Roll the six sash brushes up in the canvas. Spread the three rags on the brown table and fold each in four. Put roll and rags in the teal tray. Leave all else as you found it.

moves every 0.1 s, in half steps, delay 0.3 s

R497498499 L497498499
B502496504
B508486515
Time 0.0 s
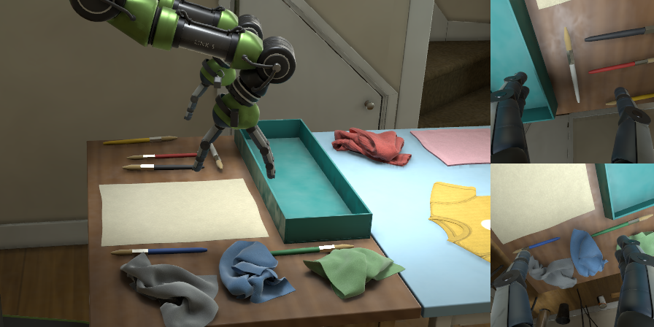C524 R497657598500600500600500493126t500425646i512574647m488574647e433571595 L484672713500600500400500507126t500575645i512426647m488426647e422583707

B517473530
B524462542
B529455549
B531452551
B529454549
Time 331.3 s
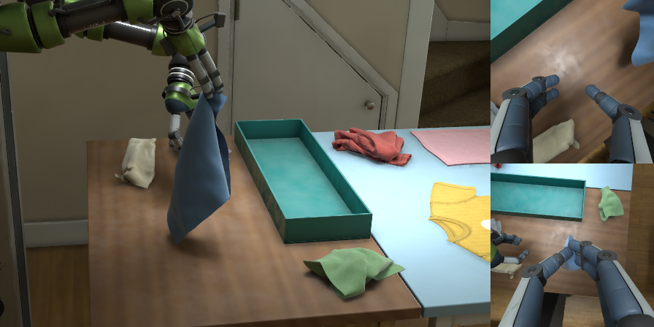C524 R485618602543589514538496408000t500493646i512503648m488503647e384581562 L474670651526593473444492418039t500529646i512472647m488472647e389590677

R498498505500490500500 L515498478484526484500
R498498505500492500500 L515498478485526486500
R498498505500492500500 L516498475483524487500
R498498505500492500500 L516498475482526485500
R497498504500492500500 L516498475482526485500
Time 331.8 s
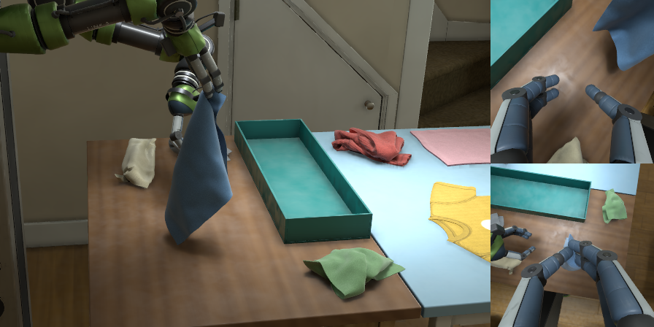C524 R485618603542589517544496410000t500493646i512502647m488503647e385582562 L477669645530585456427490432039t500529646i512472647m488472647e395591678

R497498504500492500500 L516498475482526485500
R497498504500492500500 L516498475483526487500
R497498504500490500500 L517496477484526484500
R498498505500490500500 L517496477484526484500
R498498505500492500500 L516498475482526485500
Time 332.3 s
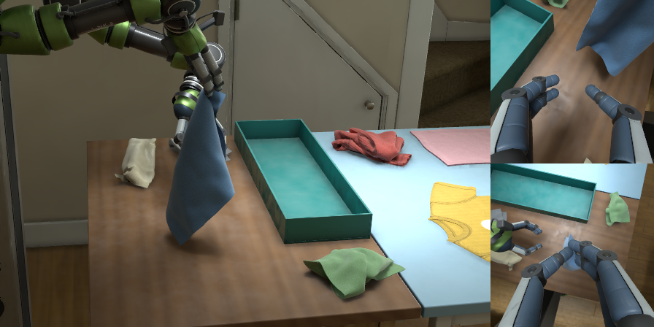C524 R484618604541589520549496413000t500493646i512502647m488503647e387583563 L481669639528574439414491449039t500529646i512472647m488472647e404591678

R497498506500492500500 L516498475483524487500
R496498505500492500500 L516498475483524487500
R497498504500492500500 L513498479486520487500
L510498485490516490500
R498498501500496500500 L504498491494510494500
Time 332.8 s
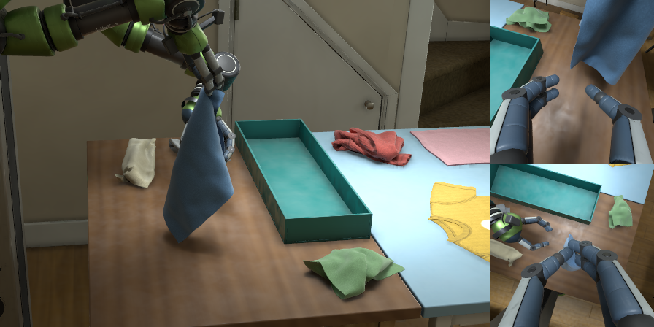C524 R484617606540589522555496417000t500493646i512502647m488503647e389584563 L485668633523562425405496468039t500529646i512472647m488472647e416591678

hold
hold
hold
hold
hold
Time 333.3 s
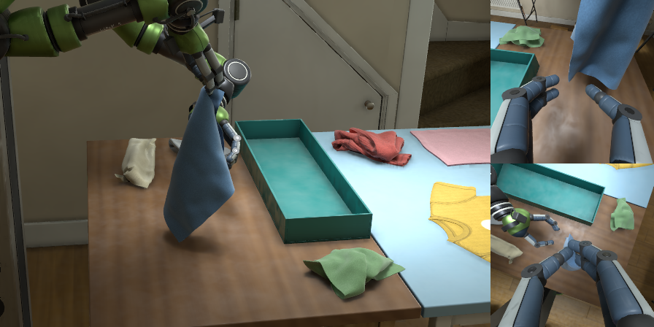C524 R484617606539589524558496419000t500493646i512502647m488503647e390584563 L487668631519556419403500477039t500529646i512472647m488472647e421590678

hold
hold
hold
hold
hold
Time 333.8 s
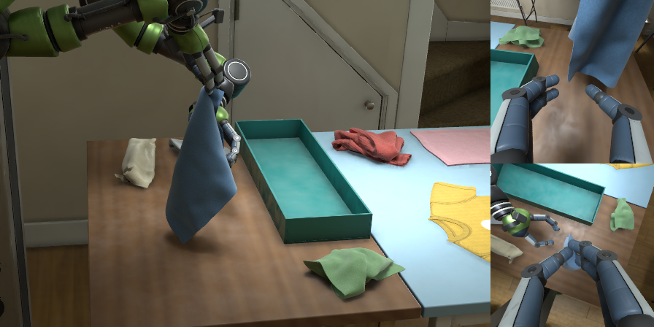C524 R484617606539589524558496419000t500493646i512502647m488503647e390584563 L487668631519556419403500477039t500529646i512472647m488472647e421590678

hold
hold
hold
hold
hold
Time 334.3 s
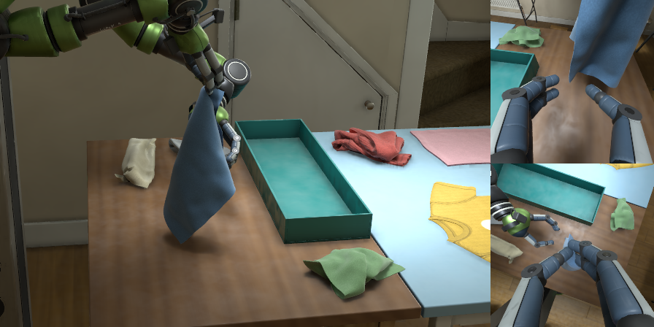C524 R484617606539589524558496419000t500493646i512502647m488503647e390584563 L487668631519556419403500477039t500529646i512472647m488472647e421590678

hold
hold
hold
hold
hold
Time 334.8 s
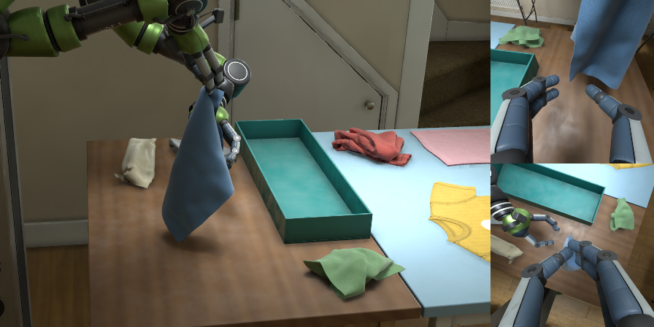C524 R484617606539589524558496419000t500493646i512502647m488503647e390584563 L487668631519556419403500477039t500529646i512472647m488472647e421590678

hold
hold
hold
hold
hold
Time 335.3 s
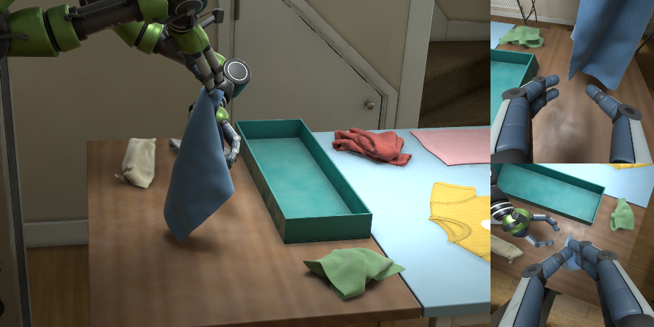C524 R484617606539589524558496419000t500493646i512502647m488503647e390584563 L487668631519556419403500477039t500529646i512472647m488472647e421590678

L500502496500502500500t500498500i500501500m500502500
L503506489500504500500t500494499i500505499m500505499
L506510483500506500500t500498500i500501500m500502500
L508514477500508500500t500494499i500505499m500505499
L509516474500510500500t500501500i500499500m500500501
L508516473502510499500t500496499i500503499m500503499
L507516471502508499500t500501500i500500501m500499500
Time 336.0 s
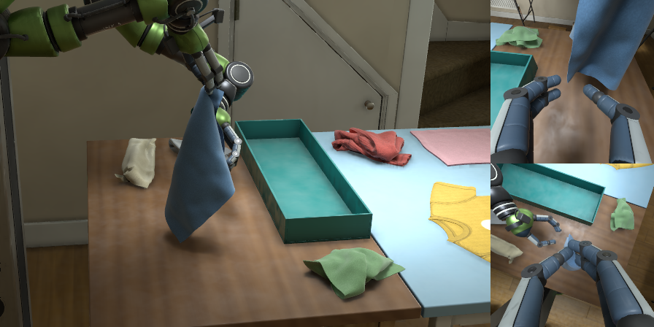C524 R484617606539589524558496419000t500493646i512502647m488503647e390584563 L488669628516556419402500480032t500525645i512475646m488476646e425589678

L505516472500506500500t500501501
L507514471500506500500t500502501
L506516474500506500500
L505516472
L503516473500504500500
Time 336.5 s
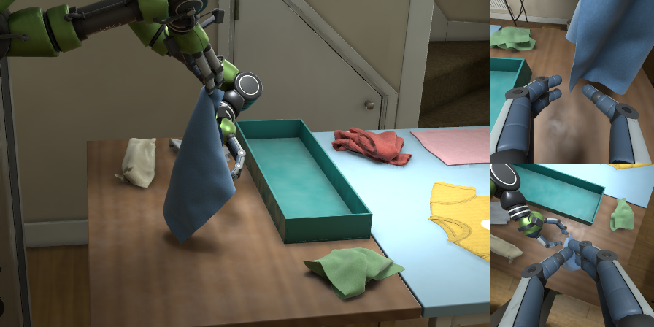C524 R484617606539589524558496419000t500493646i512502647m488503647e390584563 L490673622511556418401500486031t500525645i512476647m488476646e435586676

L502514478
L500510484
hold
hold
L499498498
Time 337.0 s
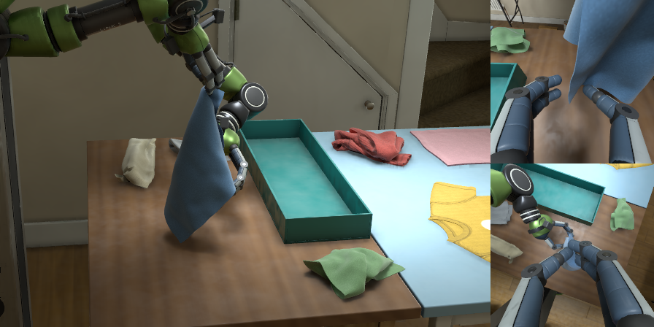C524 R484617606539589524558496419000t500493646i512502647m488503647e390584563 L491677616509556417401500489032t500525646i512476647m488476646e446582672

hold
hold
Lt500496500i500505500m500504500
Lt500495500i500506500
Lt500495500i500506499m500504500
Lt500495500i500506499m500504500
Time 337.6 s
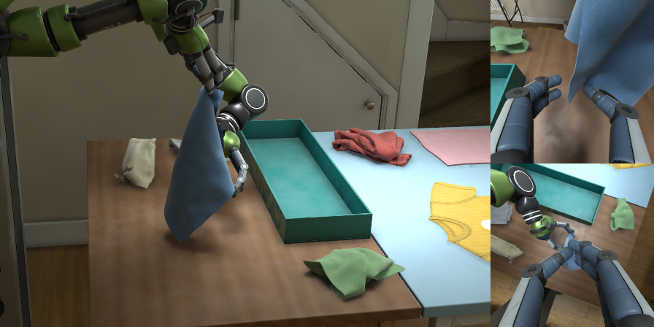C524 R484617606539589524558496419000t500493646i512502647m488503647e389584563 L491677616509556418401500489030t500524646i512477647m488477646e447581672

Lt500495500i500506500m500504500
Lt500495500m500504500
Lt500495500i500505500m500504500
Lt500495500i500505500m500504500
Lt500495500i500505500m500504500
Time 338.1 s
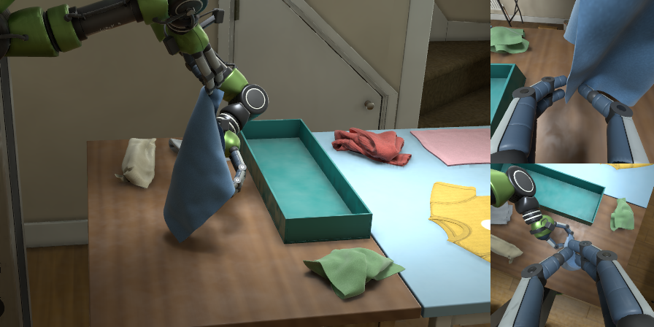C524 R484617606539589524558496419000t500493646i512502647m488503647e390584563 L491677616509556418401500489014t500516646i512486647m488483646e447581672

Lt500495500i500505500m500504500
Lt500495500i500505500m500504500
Lt500495500i500506500m500504500
Lt500495500i500506500m500505500
Lt500494499i500506499m500505500
